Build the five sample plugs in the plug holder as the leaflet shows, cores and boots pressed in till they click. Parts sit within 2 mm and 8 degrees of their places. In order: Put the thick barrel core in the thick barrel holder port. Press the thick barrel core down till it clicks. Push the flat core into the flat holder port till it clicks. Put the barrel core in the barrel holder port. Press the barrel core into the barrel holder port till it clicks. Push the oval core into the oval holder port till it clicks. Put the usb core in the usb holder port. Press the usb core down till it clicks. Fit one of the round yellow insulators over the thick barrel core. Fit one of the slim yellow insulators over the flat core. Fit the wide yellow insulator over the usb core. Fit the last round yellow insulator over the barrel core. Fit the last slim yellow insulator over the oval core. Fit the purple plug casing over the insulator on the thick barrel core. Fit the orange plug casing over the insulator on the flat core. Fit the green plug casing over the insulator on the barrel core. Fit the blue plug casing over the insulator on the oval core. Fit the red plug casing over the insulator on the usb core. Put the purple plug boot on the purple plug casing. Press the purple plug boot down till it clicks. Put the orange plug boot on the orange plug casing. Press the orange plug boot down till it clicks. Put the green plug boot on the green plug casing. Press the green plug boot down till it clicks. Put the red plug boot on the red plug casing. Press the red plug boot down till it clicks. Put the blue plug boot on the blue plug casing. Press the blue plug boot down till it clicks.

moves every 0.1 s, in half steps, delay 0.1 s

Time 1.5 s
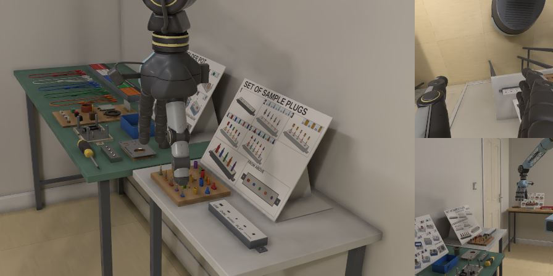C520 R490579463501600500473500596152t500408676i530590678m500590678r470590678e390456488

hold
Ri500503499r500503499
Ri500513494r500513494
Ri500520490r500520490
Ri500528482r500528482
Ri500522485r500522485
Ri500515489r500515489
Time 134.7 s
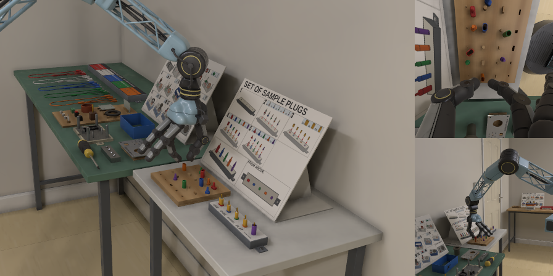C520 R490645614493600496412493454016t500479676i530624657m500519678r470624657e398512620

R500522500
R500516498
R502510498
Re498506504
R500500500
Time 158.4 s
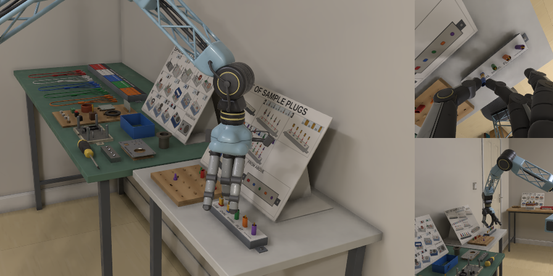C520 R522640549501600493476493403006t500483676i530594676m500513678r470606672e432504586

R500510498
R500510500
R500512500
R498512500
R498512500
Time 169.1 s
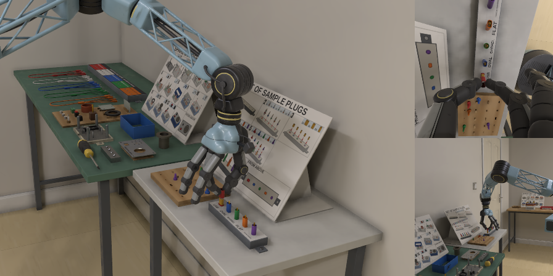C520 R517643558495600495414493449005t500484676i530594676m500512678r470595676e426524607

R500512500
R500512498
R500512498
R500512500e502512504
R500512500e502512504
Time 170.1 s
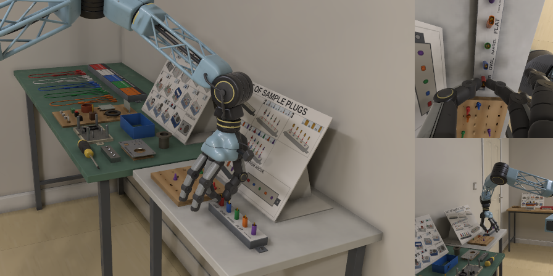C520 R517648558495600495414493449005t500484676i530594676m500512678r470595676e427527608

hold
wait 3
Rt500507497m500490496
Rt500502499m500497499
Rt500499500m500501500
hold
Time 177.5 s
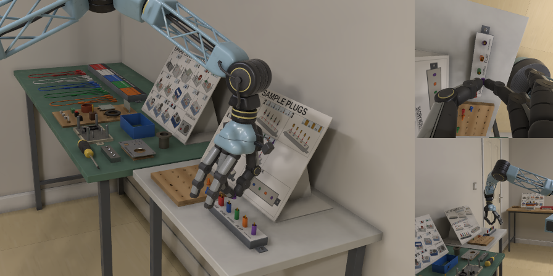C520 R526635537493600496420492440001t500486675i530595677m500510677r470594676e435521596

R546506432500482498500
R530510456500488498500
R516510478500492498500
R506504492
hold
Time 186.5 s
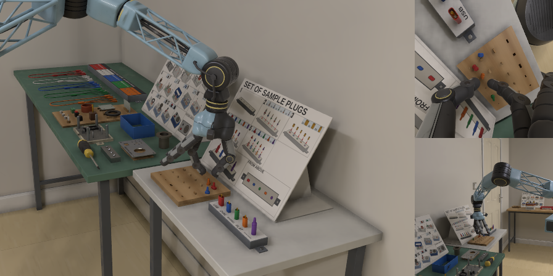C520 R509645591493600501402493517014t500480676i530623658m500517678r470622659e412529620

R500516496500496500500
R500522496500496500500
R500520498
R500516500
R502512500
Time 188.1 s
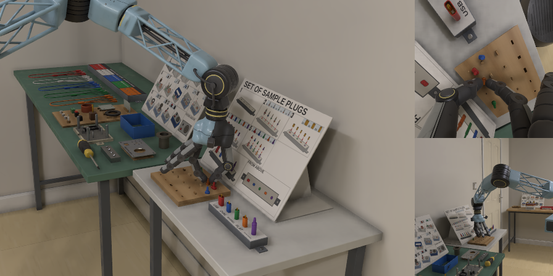C520 R509650591493600501401493515003t500486676i530623658m500513678r470625657e413532620

Rt500505497i500498502m500491495r500494505
Rt500507496i500493506m500487494r500493506
R500498500t500508496i500490508r500492506
R500488500i500490508r500492506
R500476500t500508497i500492506r500492506
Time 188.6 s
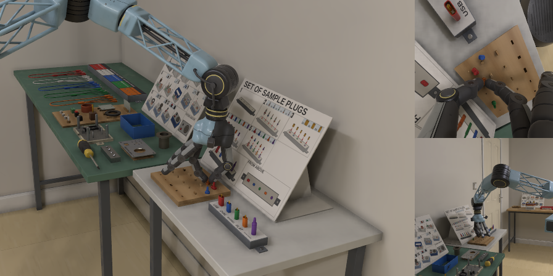C520 R509650591493600501401493515001t500488676i530618663m500511677r470618662e413532620

R500456500i500494504r500492505e490482500
R502442494500498500500m500487495r500492505e490474496
R512438466500494502500i500497502r500492505e506470484
R524446432500488502500i500496502r500492505e528470468
R536468398500474500500i500495503r500492505e548478456
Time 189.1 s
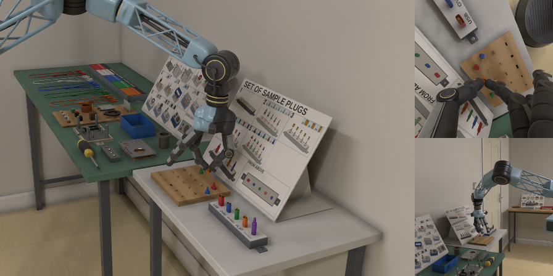C520 R510637587493600501401493512000t500488676i530608670m500511678r470606671e414525617

R540488384500460500500i500496502r500491504e560486446
R542498376500446500500i500496502e568490438
R544500376500436500500e568490434
R542500376500430500500i500496502r500498501e564488432
R542500380500430500500e560488430
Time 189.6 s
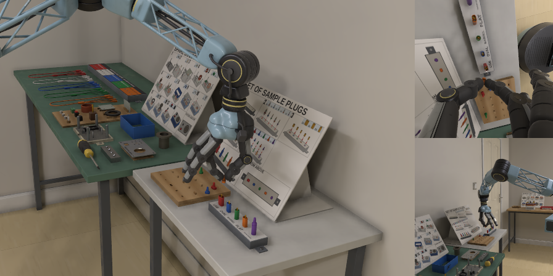C520 R520635560493600498404492474000t500488676i530602673m500511678r470595675e427522605

R538502390500434498500i500496502e552490434
R532504408500442498500
R520508436498456498500
R512510462498470500500
R506508484i500498501
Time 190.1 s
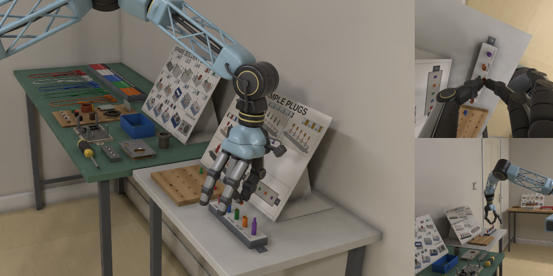C520 R529636533495600495433492427000t500488676i530598675m500511678r470595676e441520588

R502502496500496500500
R500500500500500498500
hold
hold
hold
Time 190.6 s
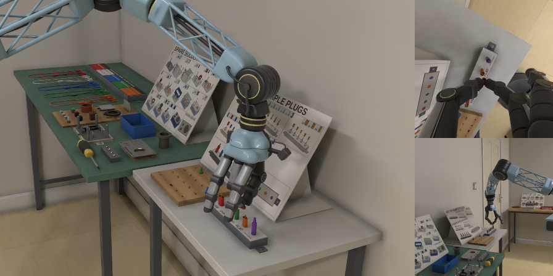C520 R530637532495600494436493424000t500488676i530596676m500511678r470594676e441519587

R500504500
R504508498500498500500
R506512496502498500500
R506510496502498498500
R504510496502498498500
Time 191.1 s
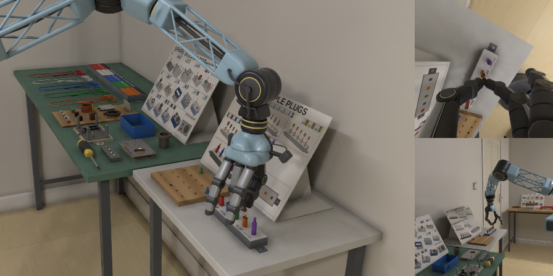C520 R531639531496600495436493423000t500488676i530596676m500511678r470594676e442520586

R504508498
R504508498500498500500
R502508500
R498508500
R498510500
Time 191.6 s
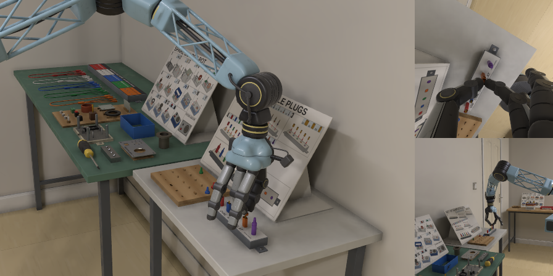C520 R531641531496600495437494422000t500488676i530596676m500511678r470594676e443521586

R500510500
R500508500
R500504500
R500504500
hold
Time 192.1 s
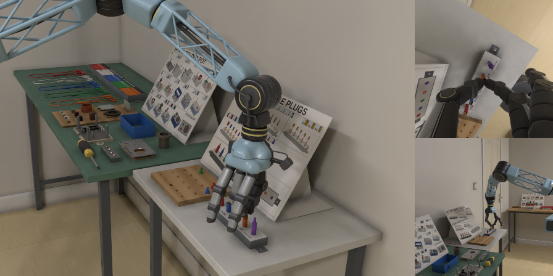C520 R531642531496600495437494422000t500488676i530596676m500511678r470594676e443522586

R500500500
hold
hold
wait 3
Rm500488495
Rt500504499m500494498
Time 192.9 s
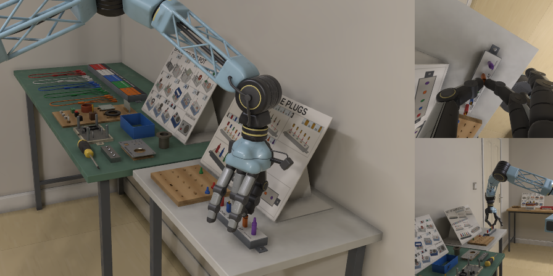C520 R531642531496600495437494422000t500488676i530596676m500511678r470594676e443522586

Rt500499500m500499500
Rm500501500
Rt500499500
Rt500499500m500501500
Rt500498500m500502500
Rt500494500i500504498m500505500r500504498
Ri500516491m500505500r500515492
Ri500517490m500503500r500520489
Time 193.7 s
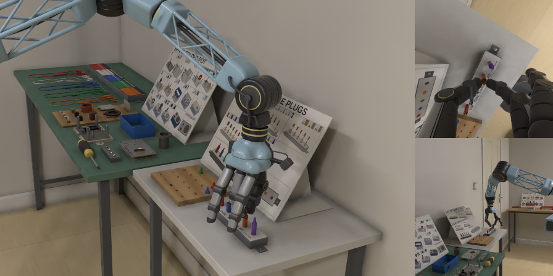C520 R531642531496600495437494422009t500483676i530598675m500516678r470596675e443522586

Ri500516490r500520488
Ri500512491r500516488
Ri500511491r500511491
R498496498502500498500i500506495r500507494
R498490498504500496500r500504497
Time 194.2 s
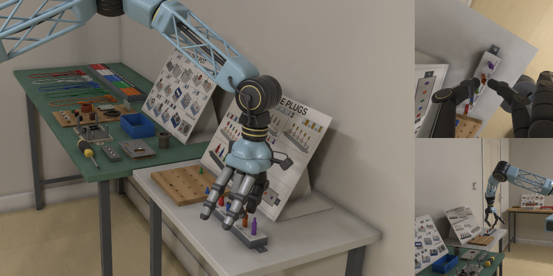C520 R531642531496600495437494422014t500480676i530618663m500518678r470622659e443522586

R494484492510500492500i500505496
R488482486516500488500i500504496
R482486478518500486500
R480490478514500488500i500503497
R484498486510500492500i500505496
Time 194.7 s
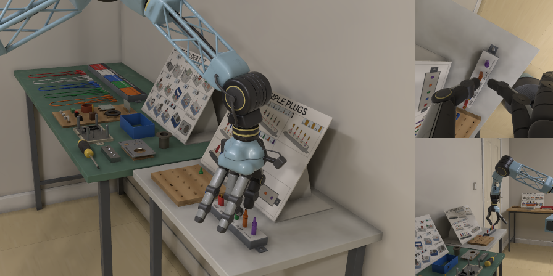C520 R529639528505600506438508422014t500480676i530621660m500518678r470624657e442513580

R492502494
R498506498i500503497
R502508500
R502512502
R502516502
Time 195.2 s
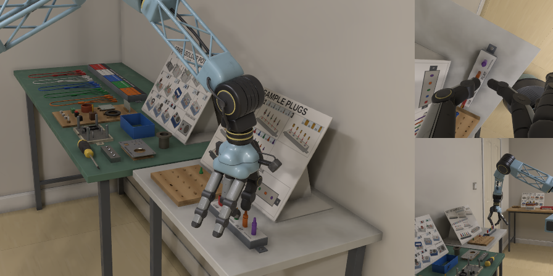C520 R528640527508599510438512423013t500481675i530625657m500518678r470624657e442509576

R502522502
R500524502
R498526500
R498526498t500496502
R498520496t500495503
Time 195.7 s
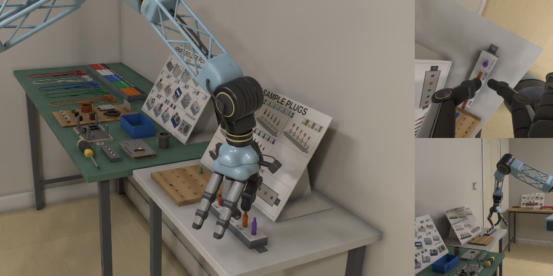C520 R528641528509599511438514423011t500483674i530625657m500518678r470624657e442509576

R496512496t500495504
R496506496t500495504
R498498496t500495504
R500492498
R500486498e496500508
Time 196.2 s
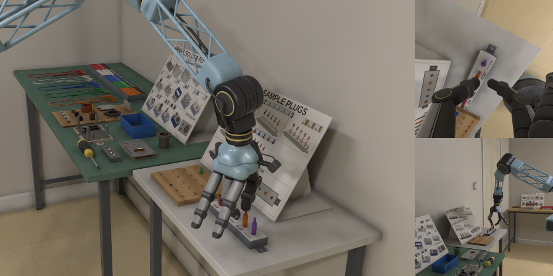C520 R527640527508599510438513423015t500479677i530625657m500518678r470624657e442508576

R500478500e494496508
R500474500t500502498e492492506
R500478500t500503498
Rt500503498
hold
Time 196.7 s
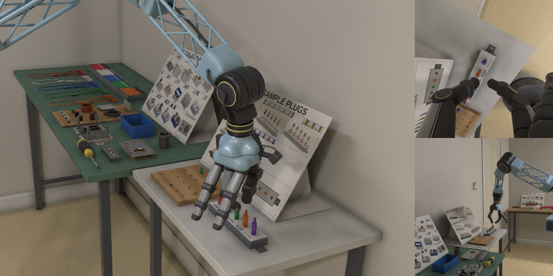C520 R527635527508599509438512423015t500479677i530625657m500518678r470624657e440507577

hold
R500500502
R496500510
R494500524498502500500
R488500544498504502500
R482500566496506504500
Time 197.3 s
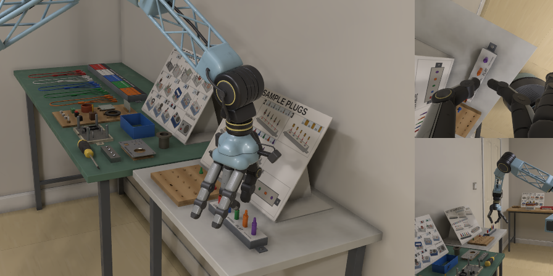C520 R527635529508599509437512423014t500480676i530625657m500518678r470624657e439506578

R474500590496508504500e456504564
R468500608494508504500e446506576
R464500622494510506500e440510580
R464500628494510506500e438512580
R464500630494512506500e436516576
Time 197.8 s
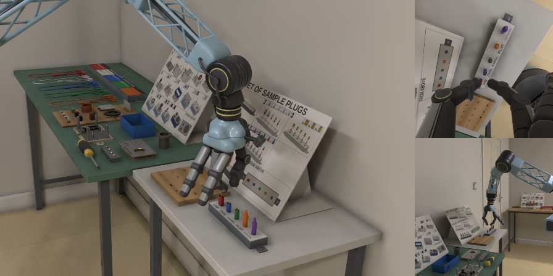C520 R520635552504600505432506427014t500480676i530625657m500518678r470624657e427507594

R464500632494512506500e436520572
R464500630494510508500e440524566
R464500630494510508500e442526560
R464502630494510506500e446526554
R464506626496508506500e450528548
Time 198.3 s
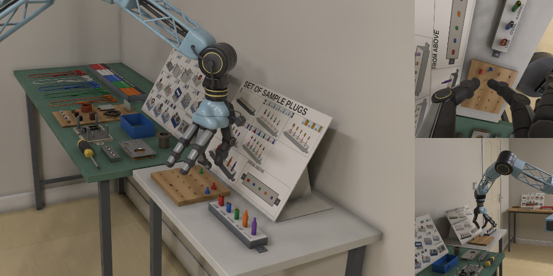C520 R510634586499600499424498435014t500480676i530625657m500518678r470624657e411512612

R470522606498508506500e466534540
R478542576498506504500
R490548540498504504500
R496540514
R502522500
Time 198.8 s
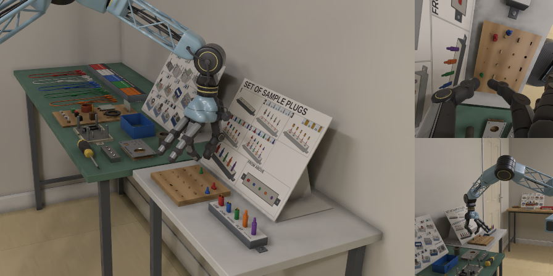C520 R503642610495600495421492440014t500480676i530625657m500518678r470624657e403521622

R500508498502502500500
R500500498
hold
hold
hold
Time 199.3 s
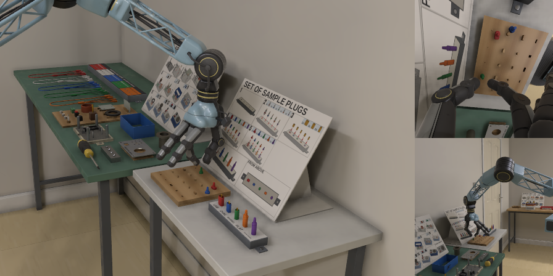C520 R503644610494600496420493441014t500480676i530625657m500518678r470624657e404523622

R500508500
R500518500
R502526500
R500526500
R500520498
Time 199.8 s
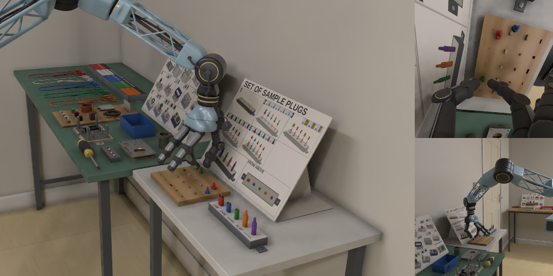C520 R503648610494600496420492441014t500480676i530625657m500518678r470624657e405525622

R500512500
hold
R500502500
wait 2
Rt500504500m500497500
Rt500506500m500495500
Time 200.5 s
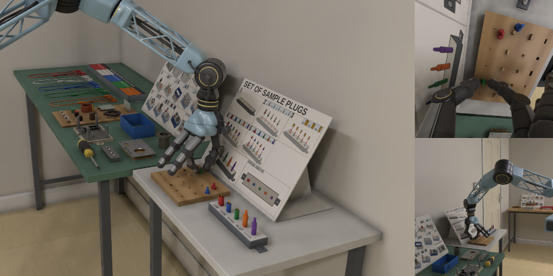C520 R503651610494600496420493441014t500480676i530625657m500518678r470624657e406526623

hold
Rt500506500m500495500
Rt500506500m500495500
Rt500503500m500498500
Rt500503498i500498502m500495497r500499501
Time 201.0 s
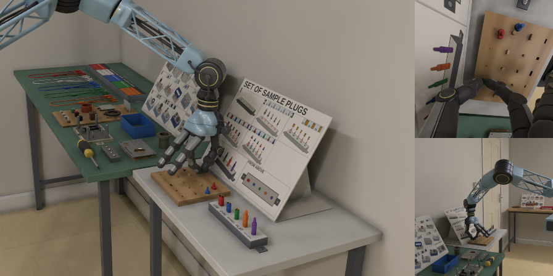C520 R503651610494600496420493441003t500486677i530625657m500513679r470624657e406526623

Rt500506497i500493506m500490495r500495504
Rt500508496m500486494r500493506
Ri500492506r500493506
R500494500i500492506r500492506
R500484500t500508497i500492506r500492506
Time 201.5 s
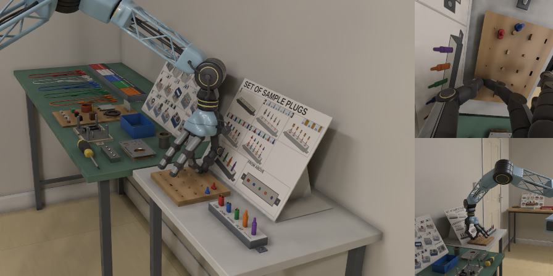C520 R503651610494600496420493441001t500487676i530617663m500511678r470618663e406526623

R500468500i500492505r500492506
R500450500i500492505r500492505e486478498
R504440484i500492505r500493504
R512442456i500492505r500497502
R526454422500498500500i500492505r500495503
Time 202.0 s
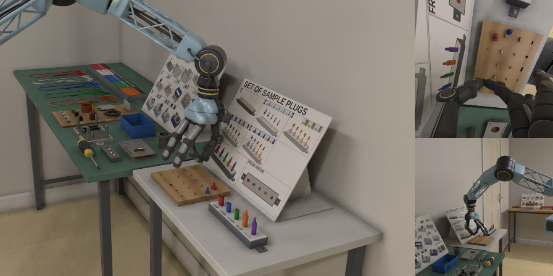C520 R504640608494600496420493440001t500487676i530605671m500511678r470605671e404521622

R534476396500496500500i500493504r500495503e542482464
R536494384500494502500r500497502e552492462
R536500378500494502500r500498501e558496458
R538498376500494500500e560494452
R538500378500494500500i500499500r500500499e558496450
